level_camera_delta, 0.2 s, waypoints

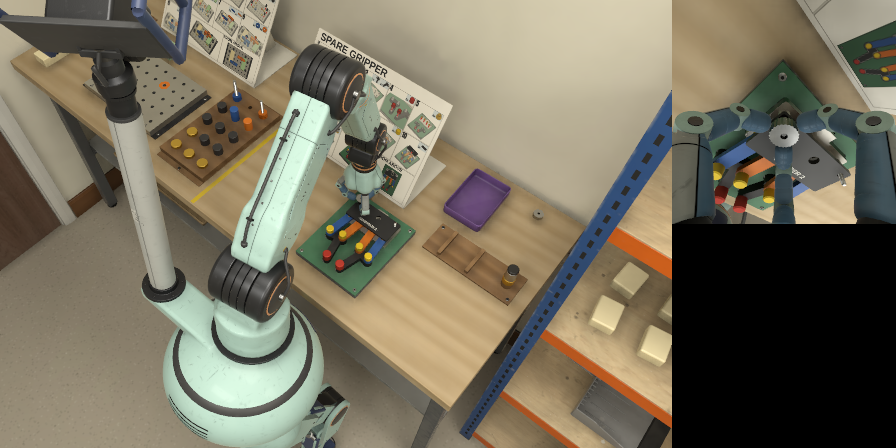R 70 1280 915, 0 100 0, 92 0 -40, 28, tips 0 -22 132, 19 11 132, -19 11 133. Base. Camera 1322, 0 83 55, 100 0 0

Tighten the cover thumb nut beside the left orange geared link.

R500500500500444500499t500501500i500500500m500500500 B500500500
